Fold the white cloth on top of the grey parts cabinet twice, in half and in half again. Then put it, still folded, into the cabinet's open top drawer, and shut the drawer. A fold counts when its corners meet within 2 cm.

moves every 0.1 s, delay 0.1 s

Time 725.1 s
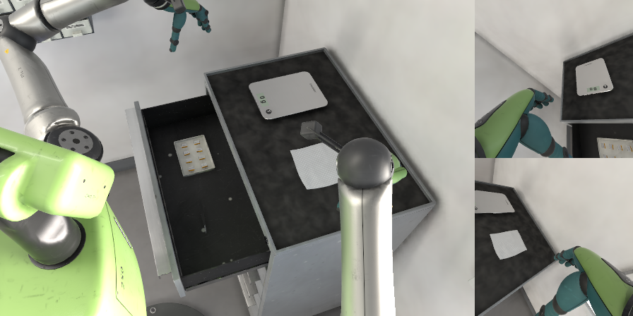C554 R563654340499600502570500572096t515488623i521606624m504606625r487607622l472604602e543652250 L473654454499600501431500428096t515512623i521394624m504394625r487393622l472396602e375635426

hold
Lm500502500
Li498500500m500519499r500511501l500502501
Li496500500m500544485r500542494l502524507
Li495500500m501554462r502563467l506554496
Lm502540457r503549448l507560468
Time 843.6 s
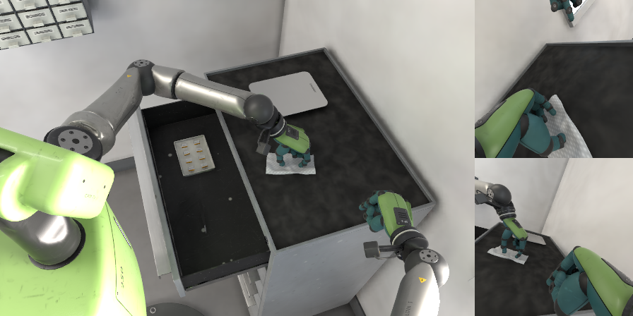C554 R580697353472582550516453587000t521543580i518545623m506543574r490540566l478538560e543652241 L544719398501600501400501509023t515480624i515427625m506456575r490459566l478461560e440674436

Li500505500
Lt500496500i500505500
hold
Lt500497500i500505500
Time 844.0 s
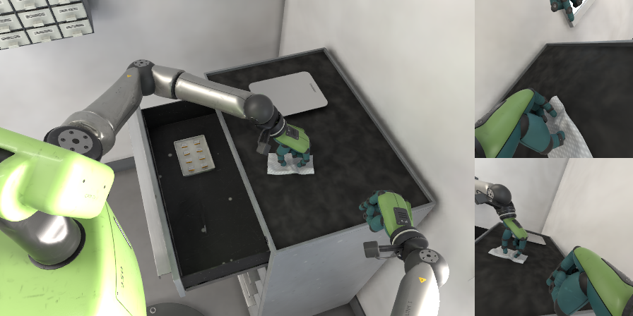C554 R580697353472582550516453587000t521543580i518545623m506543574r490540566l478538560e543652241 L544719398501600501400501509016t515475624i515432625m506456574r490459566l478461560e440674436

Lt500497500i500505500
Lt500497500i500505500
Lt500496500i501505500
L499503500t500496500i501505500
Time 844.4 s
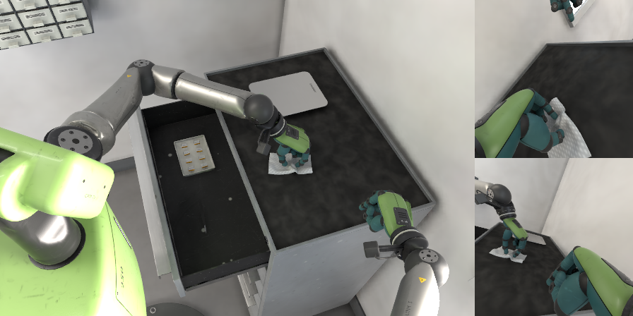C554 R580697353472582550516453587000t521543580i518545623m506543574r490540566l478538560e543652241 L544719398501600501400501509010t515472624i515437626m506456574r490459566l478461560e440674436

Lt500496500i501506500
Lt500496500i500506500
Lt500496500i500506500
Lt500496500i501506500
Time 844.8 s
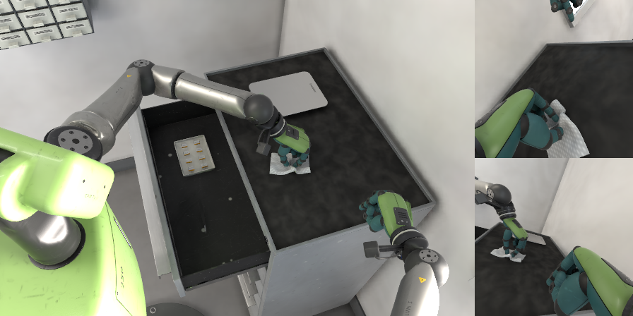C554 R580697353472582550516453587000t521543580i518545623m506543574r490540566l478538560e543652241 L544719398501600501400501509003t515468624i516443626m506456575r490459566l478461560e440675436

L499501500t500495500i501507499
L499497500t500495500i501507498
L501489500500500496500t500495500i501506498
L505482500499500489500t500494500
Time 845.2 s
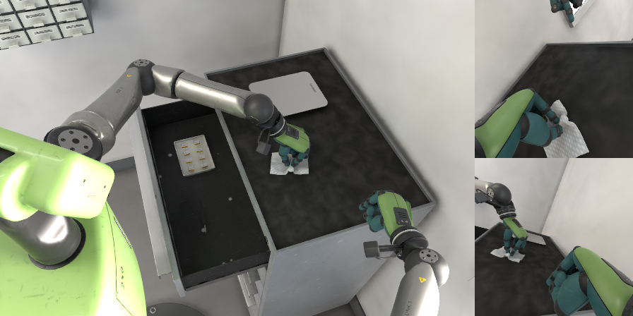C554 R580697353472582550516453587000t521543580i518545623m506543574r490540566l478538560e543652241 L544718398501600501400501509000t515465625i517449626m506456575r490459566l478461560e440674436

L509477500498500484500t500492499
L513475500498501482500t500495499i500501500
L517476499498500481500t501491497i501506498m500500499r500500499l501500499
L521480498498500481500t501487496i501512496m500500497r500500497l501500497
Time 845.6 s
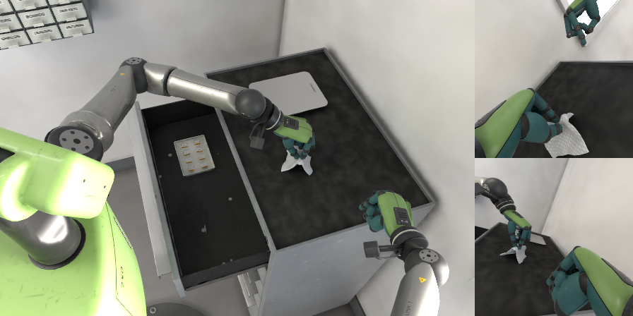C554 R580697353472582550516453587000t521543580i518545623m506543574r490540566l478538560e543652241 L549707397525597499404525509000t515462625i517447626m506456575r490459566l478461560e435674437

L522486497498500482500t501485495i502515495
L522492498498500482500m500500497r500500497l501500497
L519497498499500483500m500500497r500500497l501500497
L515503498499500484500m500500497r500500497
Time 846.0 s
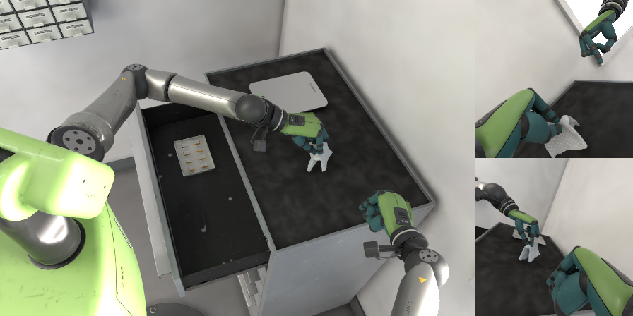C554 R580697353472582550516453587000t521543580i518545623m506543574r490540566l478538560e543652241 L560701396550586496414551508000t514462625i516448626m506456571r490460563l479461556e435678436

L510505499499500489500m500500497r500500497l500500498e498517494
L504503500499500495500m500500497r500500497l500500498e499507497
Lm500500497l500499498e500502499
L500500500m500500497r500499497
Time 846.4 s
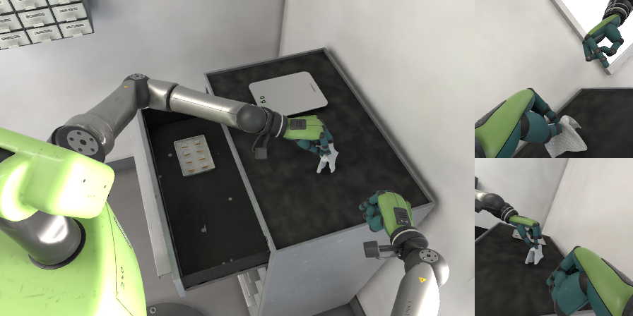C554 R580697353472582550516453587000t521543580i518545623m506543574r490540566l478538560e543652241 L563701396561579495421561508000t514462625i516448626m506456567r490460559l479461553e435685434

Lm500500497l500499499
Ll500499499
Lm500499498r499499499
Ll500499499
Lr500498499
L497504500
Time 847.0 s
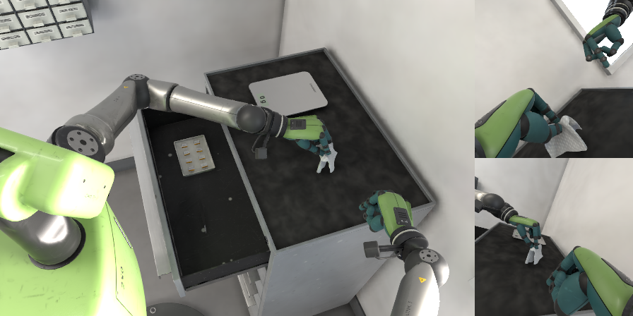C554 R580697353472582550516453587000t521543580i518545623m506543574r490540566l478538560e543652241 L563701396561579495421561508000t514462625i516448626m506455563r490458556l478459551e435685433

L492509501
L487512501
L484513501
L482512502
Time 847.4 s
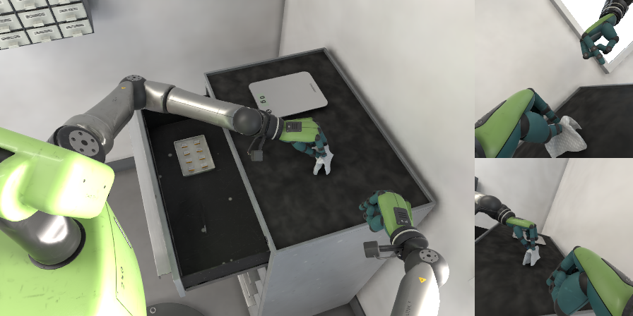C554 R580697353472582550516453587000t521543580i518545623m506543574r490540566l478538560e543652241 L560705396561579495421561508000t514462625i516448626m506455563r490457556l478459551e432686434

L480509502
L478507502
L478505502
L479505502
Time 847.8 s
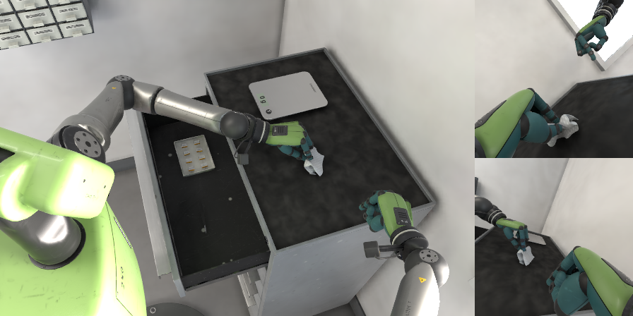C554 R580697353472582550516453587000t521543580i518545623m506543574r490540566l478538560e543652241 L551709397561579495421561507000t514462625i516448626m506455563r490457556l478459551e423686434

L479506502
L481507502
L483508502500500501500
L486510501500500502500
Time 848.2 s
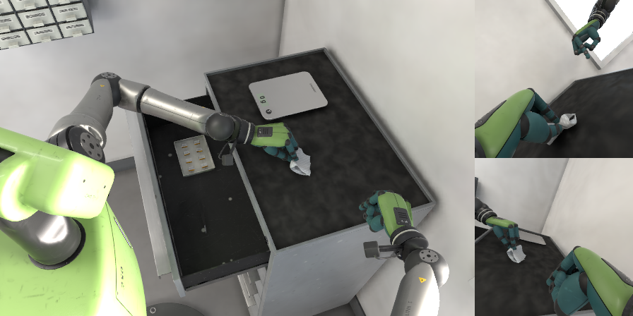C554 R580697353472582550516453587000t521543580i518545623m506543574r490540566l478538560e543652241 L542711398561579495421561507000t514462625i516448626m506455563r490457556l478459551e414684435

L488510501500500503500
L490509501501500503500
L493506502501500502500
L496504501500500502500
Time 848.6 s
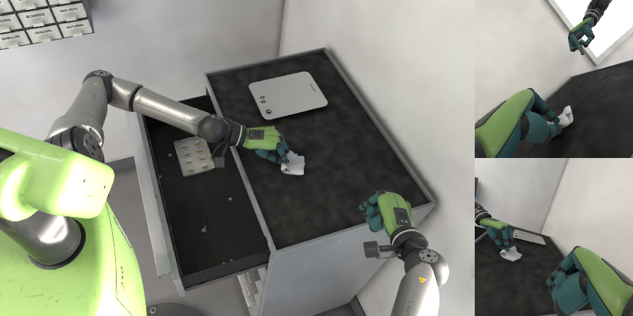C554 R580697353472582550516453587000t521543580i518545623m506543574r490540566l478538560e543652241 L537716398558581496419559508000t514462625i516448626m506455563r490457556l478459551e409682435

hold
hold
L503493500500500504500
L506486500501500508500
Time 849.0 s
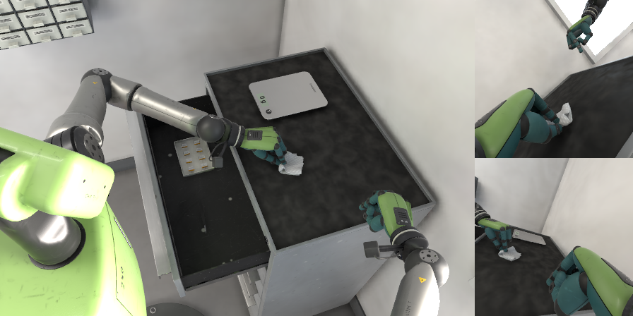C554 R580697353472582550516453587000t521543580i518545623m506543574r490540566l478538560e543652241 L536717399557582496418557508000t514462625i516448626m506455563r490457556l478459551e409681435

L509482500502500512500
L511482499501500515500
L513482499501500516500
L512482498502500517500e535493501
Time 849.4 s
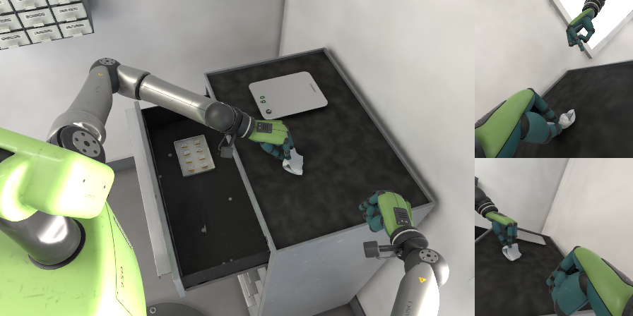C554 R580697353472582550516453587000t521543580i518545623m506543574r490540566l478538560e543652241 L539710399542590497410543508000t514462625i516448626m506455563r490457556l478459551e418674438

L510483497502500518500
L508485498502500519500
L506488499502500519500
L504491500502500518500
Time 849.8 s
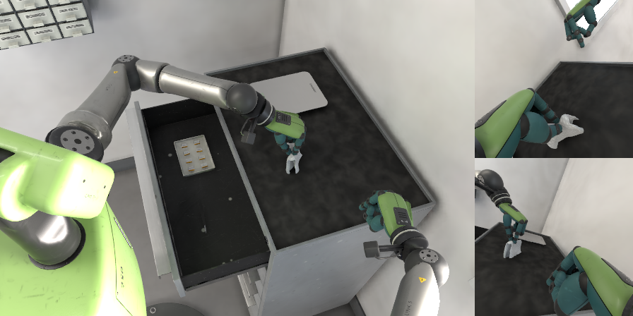C554 R580697353472582550516453587000t521543580i518545623m506543574r490540566l478538560e543652241 L543704398517599500402516509000t515462625i516448626m506455563r490457556l478459551e433672438

L501494500502500518500
L498497501502500518500
L496499501502500518500
L495500501502500518500
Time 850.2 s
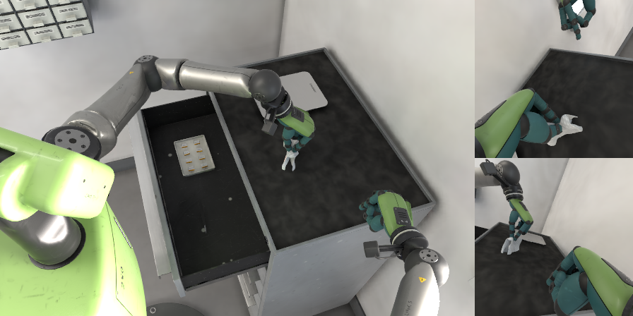C554 R580697353472582550516453587000t521543580i518545623m506543574r490540566l478538560e543652241 L542702398489599502401489510000t514462625i516448626m506455563r490457556l478459551e447670435

L495500501502500519500
L495501500502499519500
L496502500502500518500
L496503500502500517500
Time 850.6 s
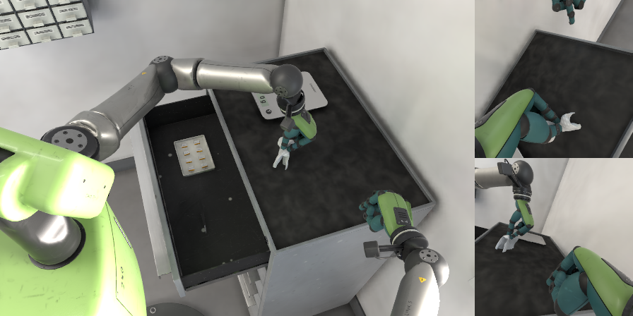C554 R580697353472582550516453587000t521543580i518545623m506543574r490540566l478538560e543652241 L538702398462592505408462508000t514462625i516448626m506455563r490457556l478459551e458668431

L498502500501500510500
hold
hold
hold
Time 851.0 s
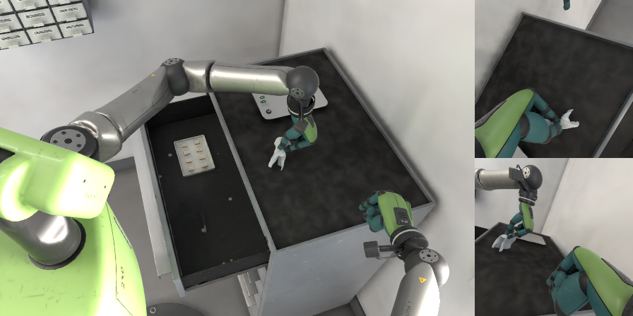C554 R580697353472582550516453587000t521543580i518545623m506543574r490540566l478538560e543652241 L537703399448585506415447508000t514462625i516448626m506455563r490457556l478459551e464667428

L500500500
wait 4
L500500500500500501500
hold
L500500500
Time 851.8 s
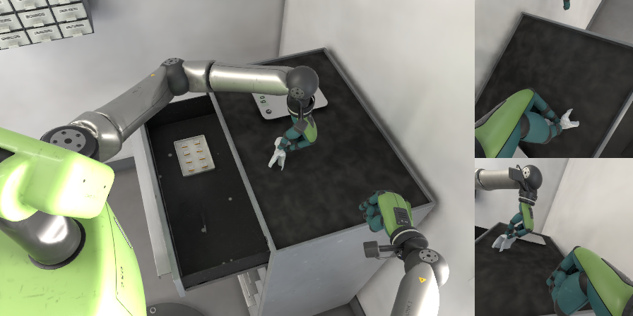C554 R580697353472582550516453587000t521543580i518545623m506543574r490540566l478538560e543652241 L537703399447585506416447508000t514462625i516448626m506455563r490457556l478459551e464667428

hold
hold
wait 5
L501499500499500492500
L502498500499500485500
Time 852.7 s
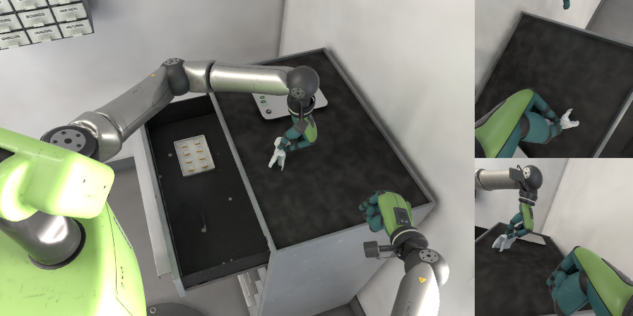C554 R580697353472582550516453587000t521543580i518545623m506543574r490540566l478538560e543652241 L537703398449586506415448508000t514462625i516448626m506455563r490457556l478459551e464667428

L501498500499500482500
L502500499498500482500
L502500500498500482500e473502511
L502500500498500482500
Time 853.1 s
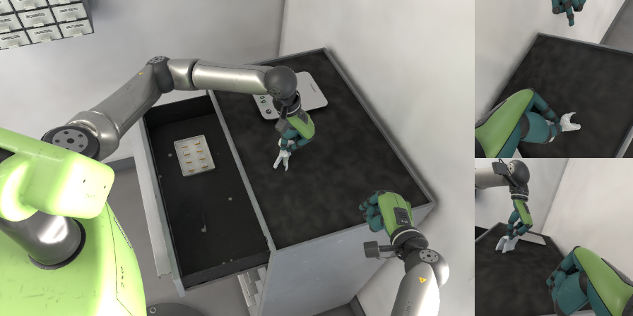C554 R580697353472582550516453587000t521543580i518545623m506543574r490540566l478538560e543652241 L539702398473596504404473509000t514462625i516448626m506455563r490457556l478459551e454669433

L502500499498500483500
L502500499498500483500
L501500500498500482500
L501500500498500482500
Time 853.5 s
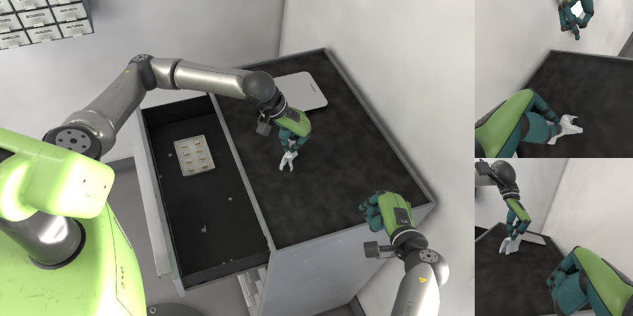C554 R580697353472582550516453587000t521543580i518545623m506543574r490540566l478538560e543652241 L541702398500600502400499510000t514462625i516448626m506455563r490457556l478459551e442670436

L501501500497500482500
L501501500498500482500
L501500500498500482500t502485495
L502500500498500482500
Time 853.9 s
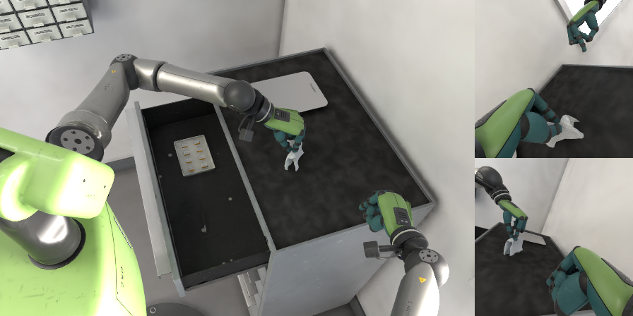C554 R580697353472582550516453587000t521543580i518545623m506543574r490540566l478538560e543652241 L542701398526596499404526509000t514462625i516448626m506455563r490457556l478459551e430672438

L502501501498500482500
L502502500498500483500
L502501500498500482500
L503502499498500483500
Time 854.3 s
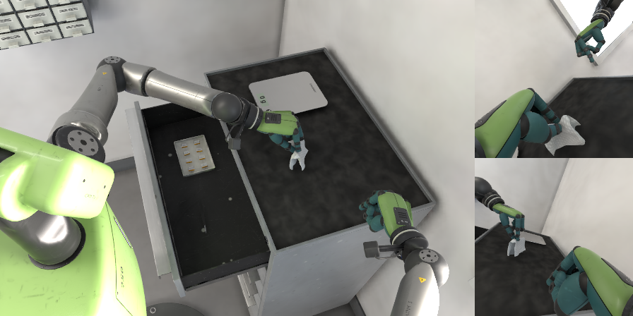C554 R580697353472582550516453587000t521543580i518545623m506543574r490540566l478538560e543652241 L544701398551586496414551508000t514462625i516448626m506455563r490457556l478459551e421674438

L506506499499500490500
L511510499
L515510499
L517509499
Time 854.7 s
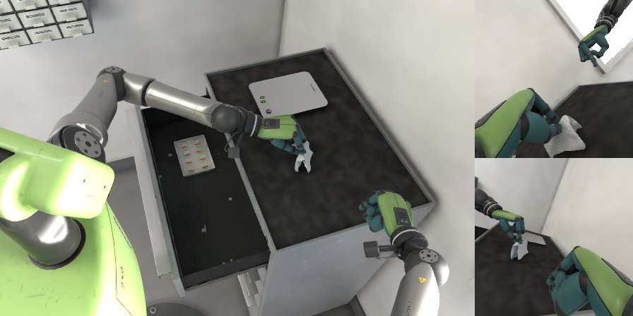C554 R580697353472582550516453587000t521543580i518545623m506543574r490540566l478538560e543652241 L548703397561579495422562507000t514462625i516448626m506455563r490457556l478459551e419681436

L518508499
L517506498
L515504498
L512503499e512502498
